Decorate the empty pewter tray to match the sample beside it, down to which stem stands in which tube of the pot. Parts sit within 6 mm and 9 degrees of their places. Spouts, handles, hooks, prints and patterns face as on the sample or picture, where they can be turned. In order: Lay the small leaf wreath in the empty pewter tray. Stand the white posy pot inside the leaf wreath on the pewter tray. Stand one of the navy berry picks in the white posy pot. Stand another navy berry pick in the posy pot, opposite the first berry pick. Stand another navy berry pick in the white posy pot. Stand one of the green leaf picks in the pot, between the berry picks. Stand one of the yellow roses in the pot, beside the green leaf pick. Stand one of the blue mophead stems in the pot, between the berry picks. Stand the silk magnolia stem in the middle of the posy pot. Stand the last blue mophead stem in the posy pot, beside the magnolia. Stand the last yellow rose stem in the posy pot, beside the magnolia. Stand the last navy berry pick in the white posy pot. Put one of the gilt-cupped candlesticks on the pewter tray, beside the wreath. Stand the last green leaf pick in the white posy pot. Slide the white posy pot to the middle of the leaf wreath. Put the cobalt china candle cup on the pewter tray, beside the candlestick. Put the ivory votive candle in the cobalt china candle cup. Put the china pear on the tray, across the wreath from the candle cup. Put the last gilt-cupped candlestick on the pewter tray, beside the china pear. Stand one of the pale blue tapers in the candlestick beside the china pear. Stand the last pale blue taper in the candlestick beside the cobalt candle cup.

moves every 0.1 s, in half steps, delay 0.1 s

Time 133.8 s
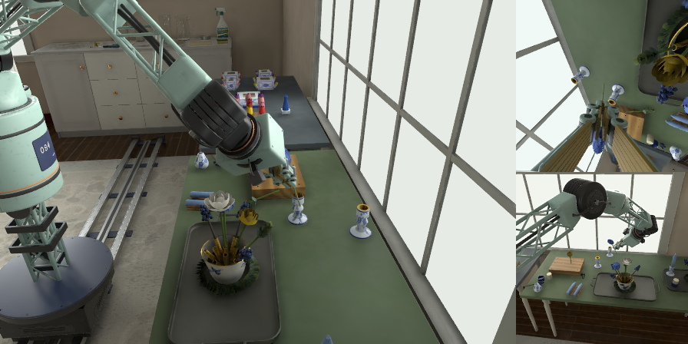C528 R516615451542569559409532528001e399504468

R476490410533522508500
R470494411533522508500
R464498413533520510500
R457504418533518510500
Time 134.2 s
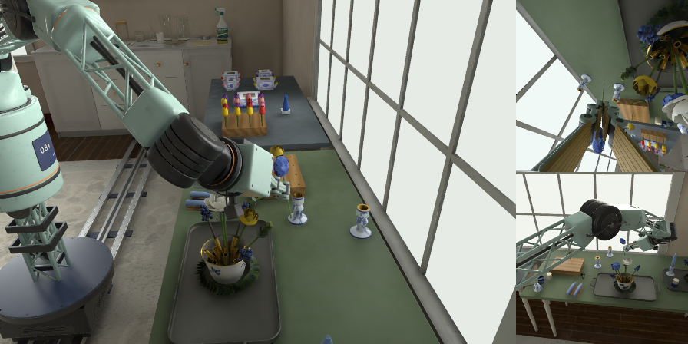C528 R510613432546559566413516547001e393520454

R447510425533518510500
R435518439535518510500
R424526452536516512500
R414536469534514512500
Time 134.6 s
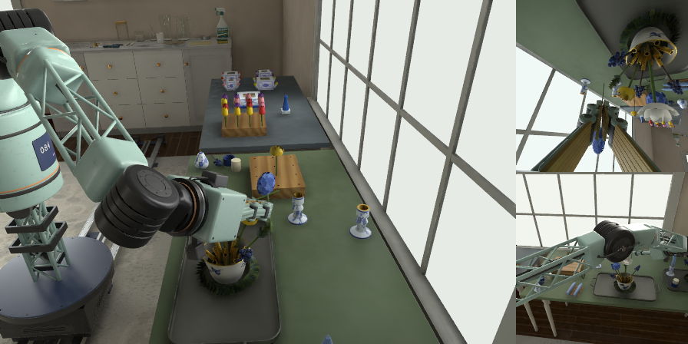C528 R497616419550547572419496559001e384533442

R409540480532512513500
R414542490523508509500
R427542494515502508500
R446540502507498507500
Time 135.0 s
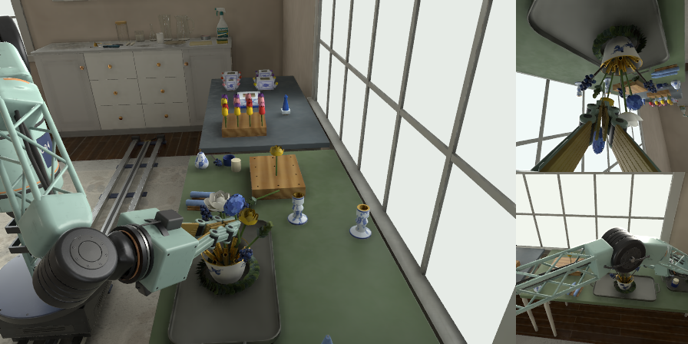C528 R480624416554536576425480563001e374534435

R466536504
R485526506500498502500
R494514505
hold
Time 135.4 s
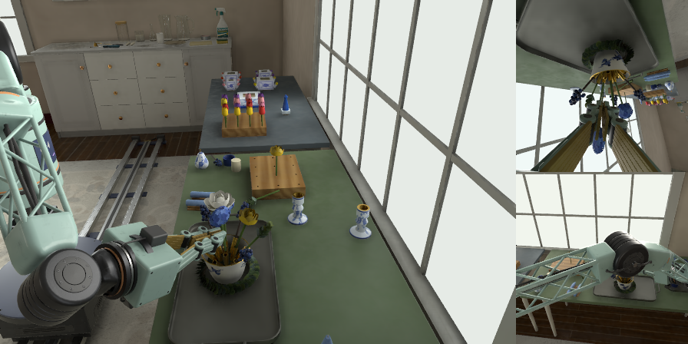C528 R475629417553536577425478562001e373535433

hold
R502500500
hold
hold
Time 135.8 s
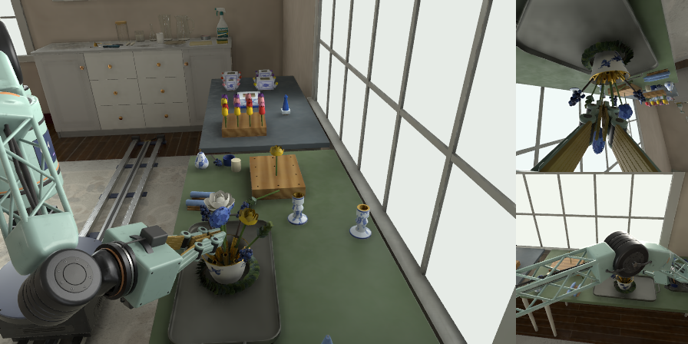C528 R475630417553537577425478562001e373535434

hold
R500502500
R500504500
R502506500
R502508502
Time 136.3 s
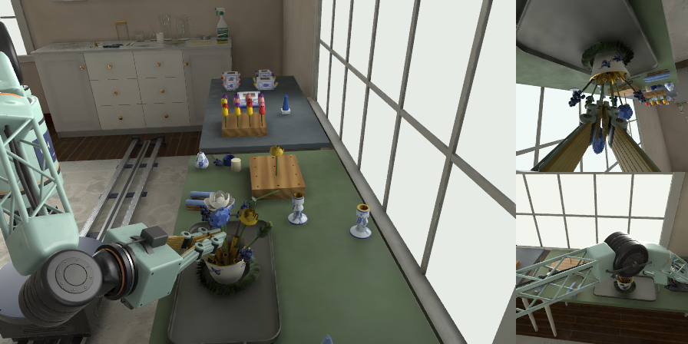C528 R475630417553537577425478562001e373536434

R500508504
R498508504
R498508502
R500508502
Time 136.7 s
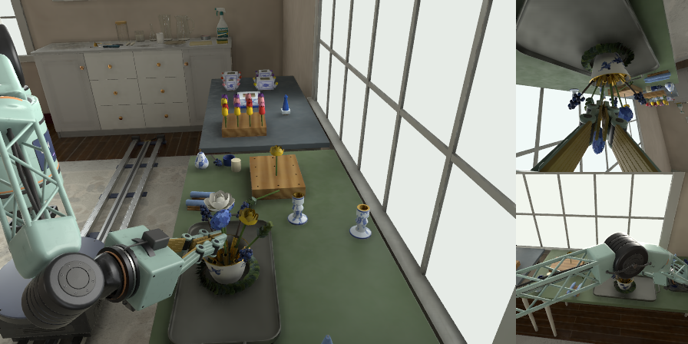C528 R475632418553536577425478562001e373537434

R500508502
R500510504
R500510504
R500512504
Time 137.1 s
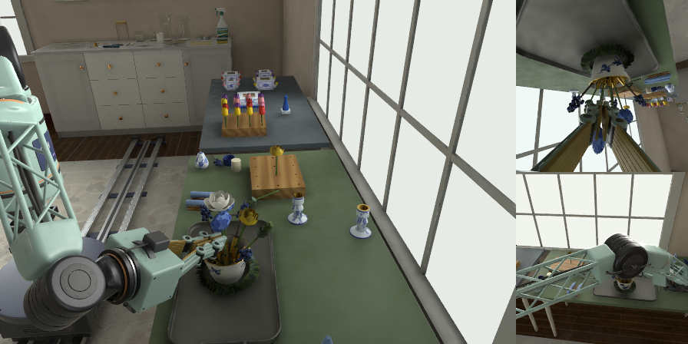C528 R475634418553536577425478562001e374538434

R500512502
R500512504
R500510504
R498510504
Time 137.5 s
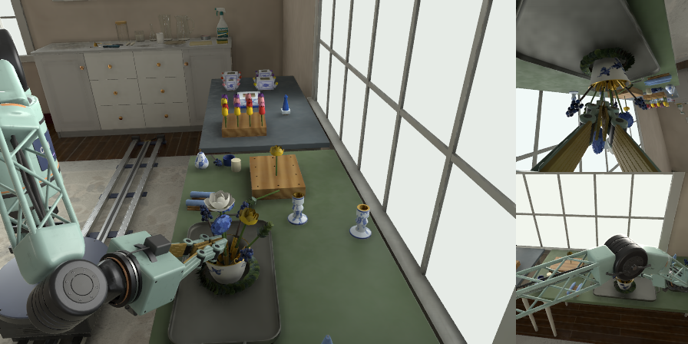C528 R476636419553536577425478562001e374539434

R498512504
R498512504
R500512504
R500512504
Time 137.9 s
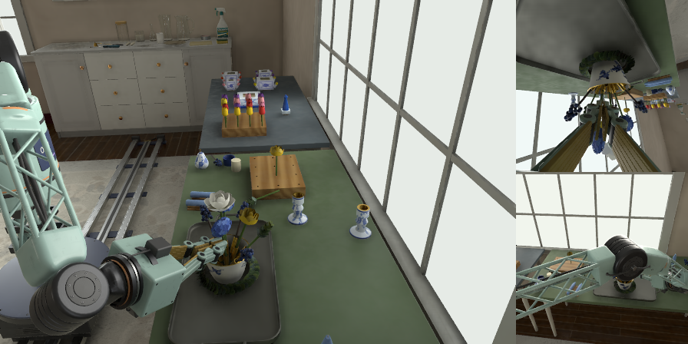C528 R475638420553536577425478562001e374540434

R500510504
R498508502500500500511
hold
R500502500
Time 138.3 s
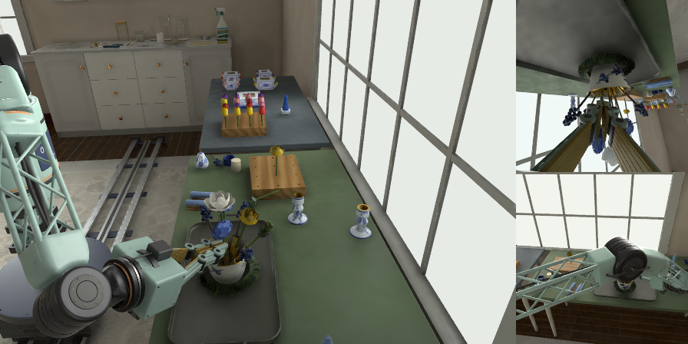C528 R475641420553536577425478562001e374541434

hold
hold
hold
hold
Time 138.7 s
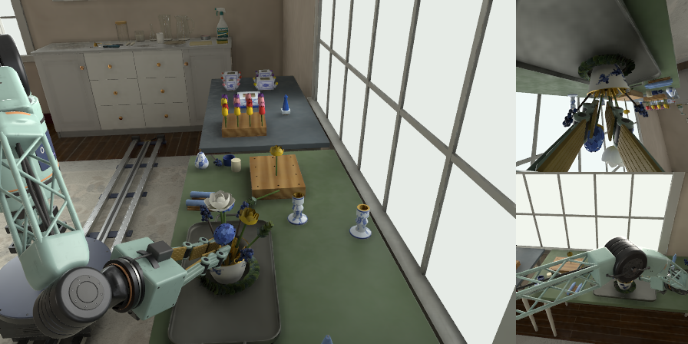C528 R475641421553536577425478562017e374541434

hold
R493496491
R486492481
R476484466
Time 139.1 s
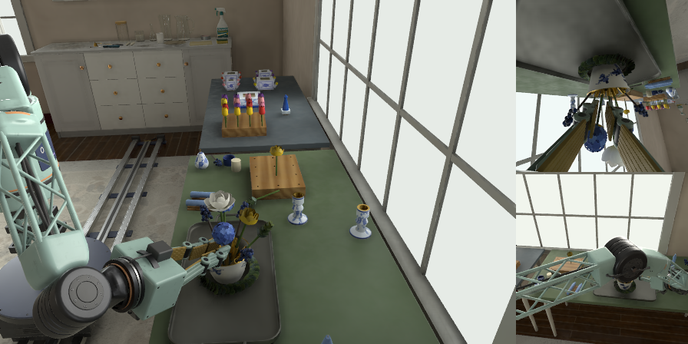C528 R474640419553537577425478562017e373541433

R471478457
R459470444
R455464441498498498500
R458456452496496496500
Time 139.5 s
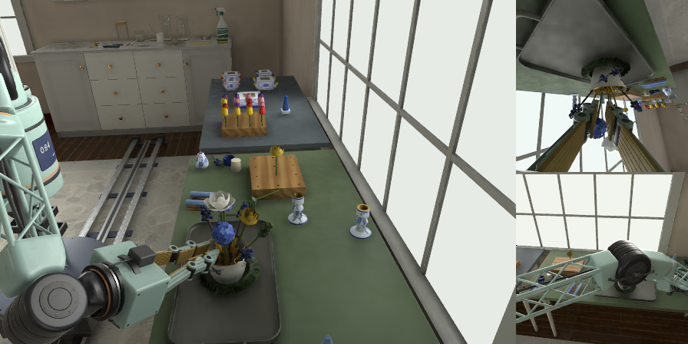C528 R467635410553537576425478562017e367542429

R465448474493496493500
R474436501488492487500
R480426522482488482500
R488428536476486481500
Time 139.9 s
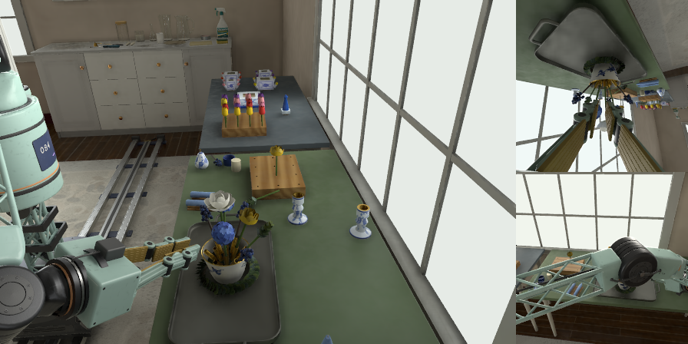C528 R461623406553538576421489561017e363527429

R493436543473484479500
R499444544471480477500
R503450546471480477500
R506454550471480477500
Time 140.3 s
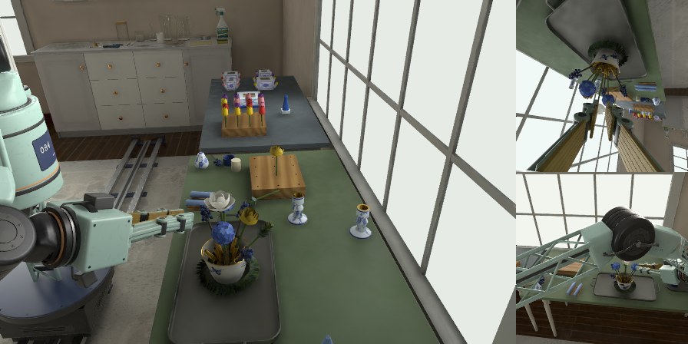C528 R459610414553543573416514552017e363504435

R506460554473480479500
R509466557473480479500
R513472559473480477500
R515480561473478477500
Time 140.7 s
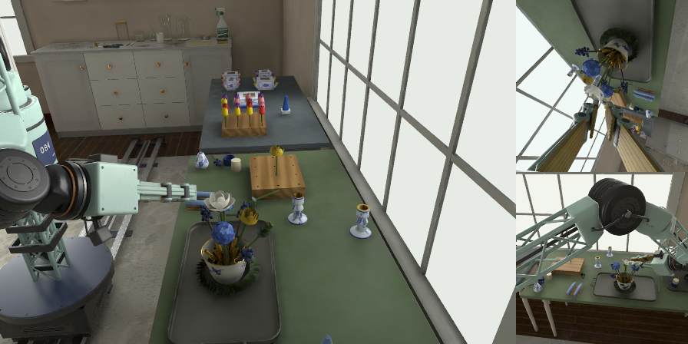C528 R461602426552548571415537537017e364488444

R515490563473478479500
R517496564473480479500
R519500562475480479503
R519506560475480479500
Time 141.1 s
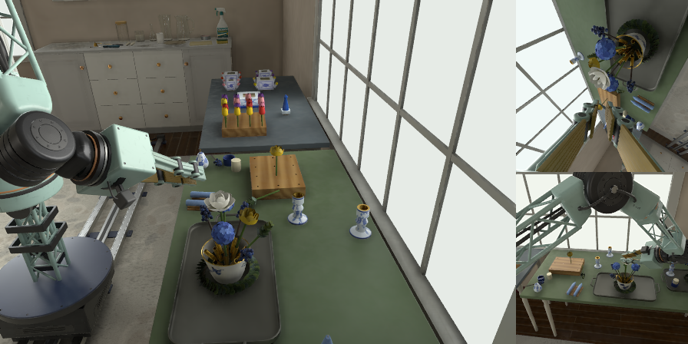C528 R464600439551553568419557516017e367478453

R521512560473480479500
R521514560473480479500
R523516558473478479500
R520520556475478479500
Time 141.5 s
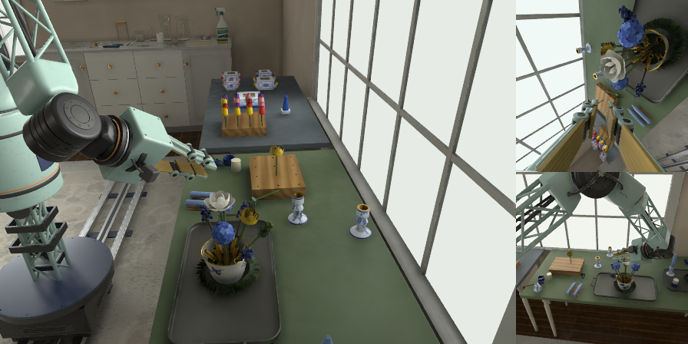C528 R469603451550557565430571492020e372472461

R521522558475480479500
R522526556475480479500
R522526556473478479500
R522528552473478479500
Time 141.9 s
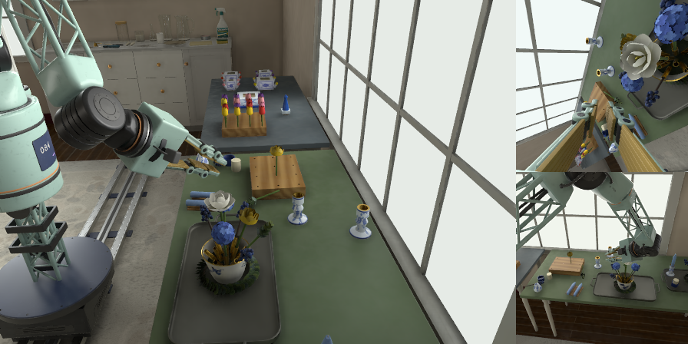C528 R473608463550560562445578469020e376469468

R522528554473480479500
R522528552473480479500
R522530554473478479500
R522530552475478479500
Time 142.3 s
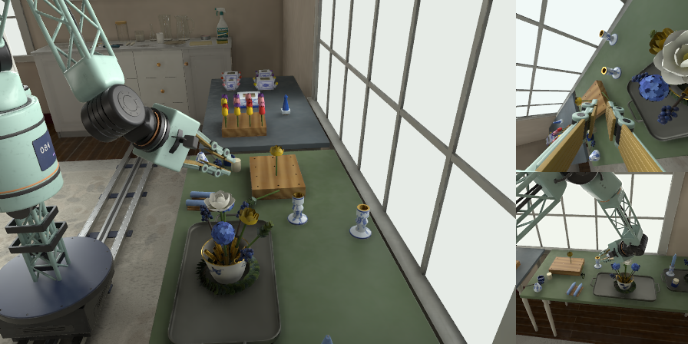C528 R478614475551563558464577447020e382467475

R522530552475478479500
R520530550474480481500
R522528552474480481500
R522528552474478481500
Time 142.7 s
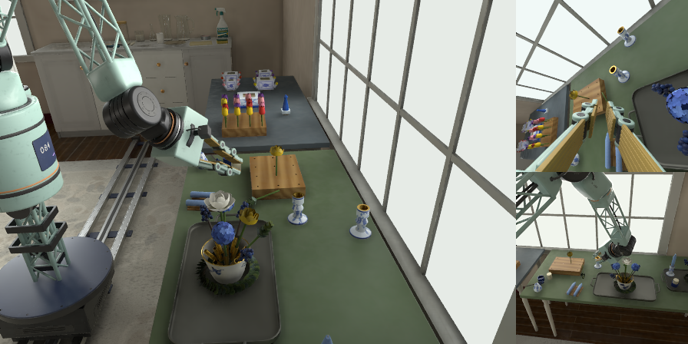C528 R483620485552566554486570430020e387467482

R522530552473478479500
R520530554473478479500
R520528554474478481500
R522526554474478481500
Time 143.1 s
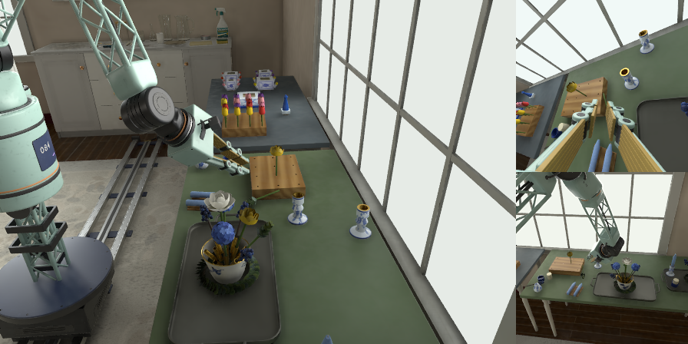C528 R487627497554568550508555417020e393468489

R522524552474478481500
R520526552474478481500
R520524554474478481500
R522524556472478481500
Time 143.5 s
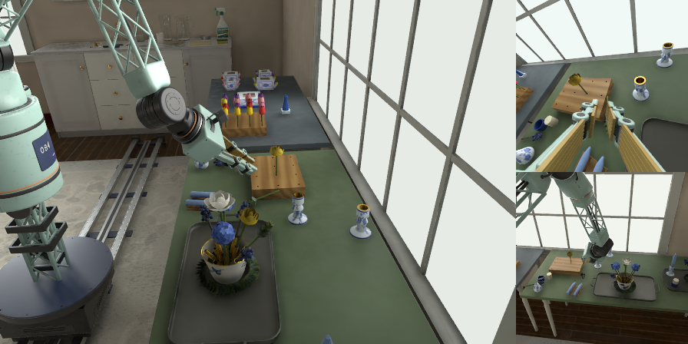C528 R492632508555569546529536411020e399469497

R521522558472478481500
R524520566472478481500
R524520574474480483500
R527520581478482486500
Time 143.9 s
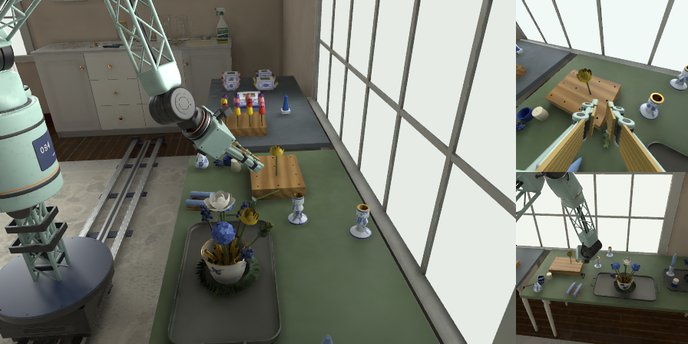C528 R496637521558570542547513413020e405470508

R529522579483486488500
R528522565489492493500
R523520546496496496500
R515514522
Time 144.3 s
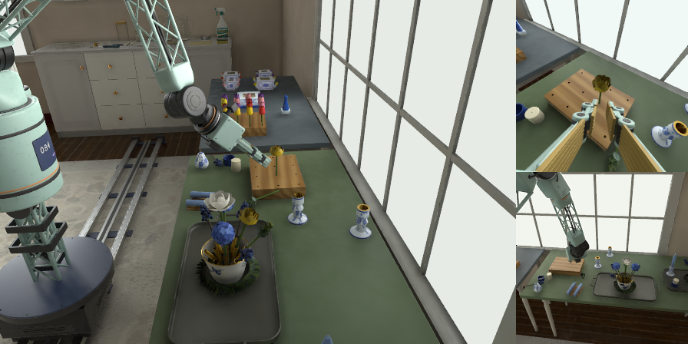C528 R502641536559571539555500417020e411473519

R507510507
hold
hold
hold
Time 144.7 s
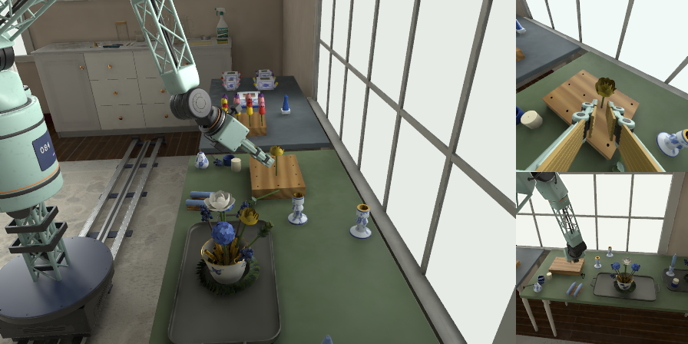C528 R504643538559571539555500417020e412474519

R508506503
R515516508
R519522512
R519522512
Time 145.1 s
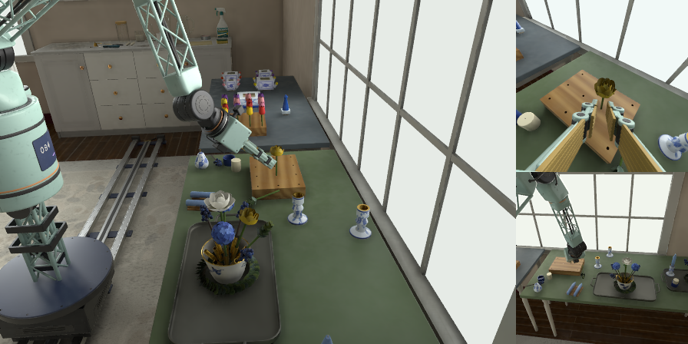C528 R506646539559571540556500417020e414477520

R517522512
R515520510
R513514509
R509510507
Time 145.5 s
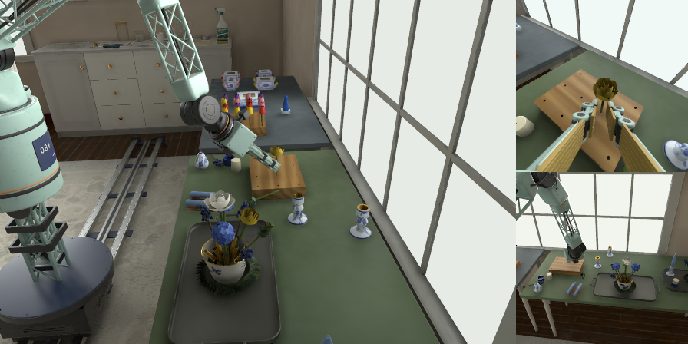C528 R510650541559571540556500417020e417481521

R507510505
R504506502
hold
R502500500
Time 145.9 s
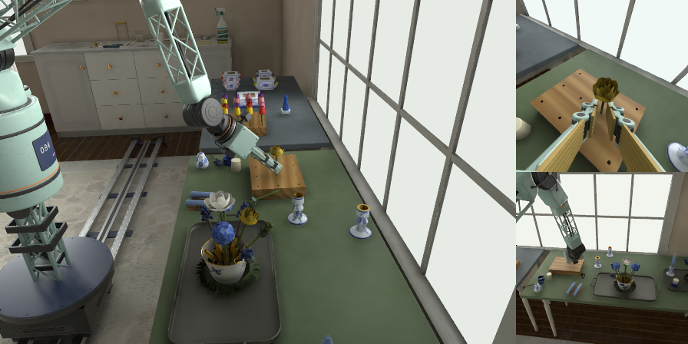C528 R511651542559571539556500417020e418482522

R500498500500500500480
R500500500
hold
hold
hold
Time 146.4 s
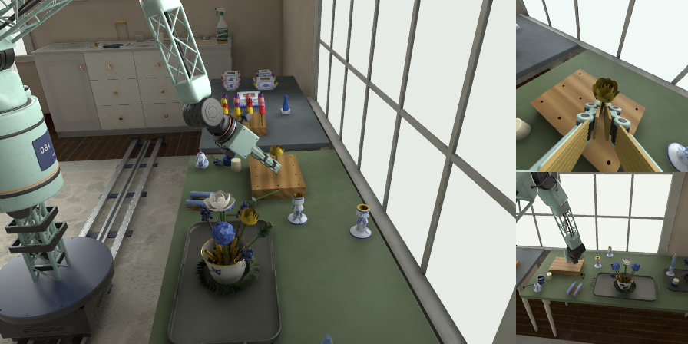C528 R511651542559571539556500417004e418482522

hold
hold
hold
R500488500
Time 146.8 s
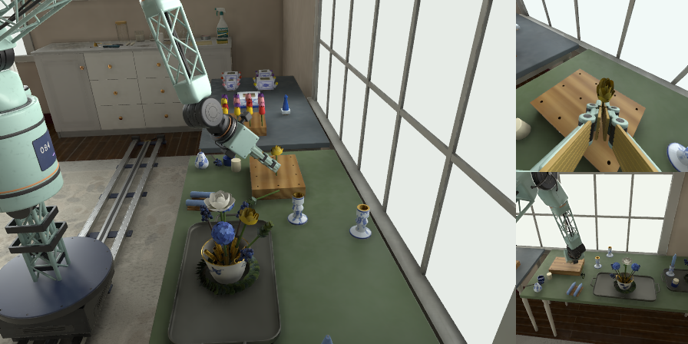C528 R511651542559571539556500417002e418482522

R500478500
R500470500
R500472502
R500470502
